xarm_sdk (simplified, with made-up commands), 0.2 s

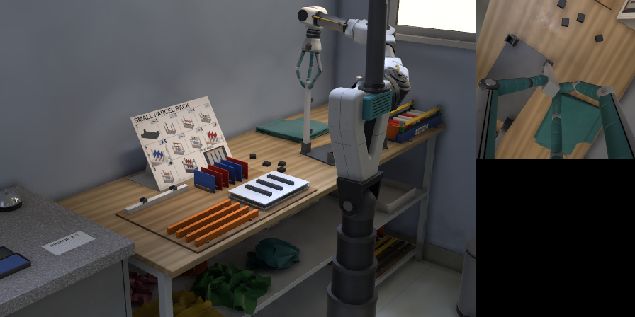R 591 -589 309, 3 14 -99, 99 -12 1, 11, tips 0 -20 198, 0 7 197, -7 6 196. Base. Camera -803 1548 945, 60 -72 -36, -77 -64 0
arm.set_servo_cartesian([591.1, -588.9, 308.5, 179.3, -8.0, 83.1])
arm.set_gripper_position(54)
arm.move_thumb(0.0, -20.0, 197.8)
arm.move_index(-0.4, 6.7, 197.1)
arm.move_middle(-7.0, 6.1, 196.0)
base.move(0.0, 0.0, 0.0)

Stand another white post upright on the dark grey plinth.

arm.set_servo_cartesian([591.3, -589.4, 301.9, 179.3, -8.1, 83.1])
arm.set_gripper_position(173)
arm.move_thumb(0.0, 10.3, 186.2)
arm.move_index(-30.8, -17.5, 176.3)
arm.move_middle(22.1, -12.9, 178.9)
